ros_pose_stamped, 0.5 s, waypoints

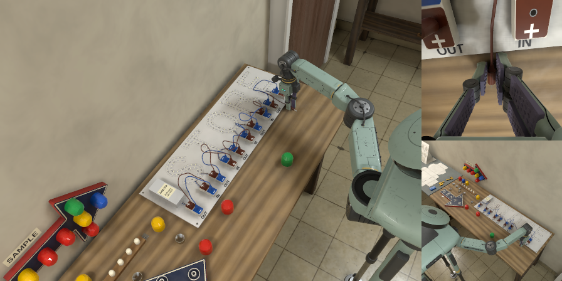R 688 -440 822, -12 2 -99, -12 -99 0, 11. Base. Camera 250 716 2102, 39 -49 -78, -84 -54 -8
pose: {position: {x: 0.6878, y: -0.4400, z: 0.8216}, orientation: {x: -0.996, y: 0.059, z: 0.059, w: 0.004}}
gripper: {position: 0.0114}
base: {forward: 0.0000, left: 0.0000, turn_left: 0.000}

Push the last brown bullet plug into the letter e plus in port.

pose: {position: {x: 0.7090, y: -0.4555, z: 0.9418}, orientation: {x: -0.983, y: 0.029, z: -0.182, w: 0.007}}
gripper: {position: 0.0097}
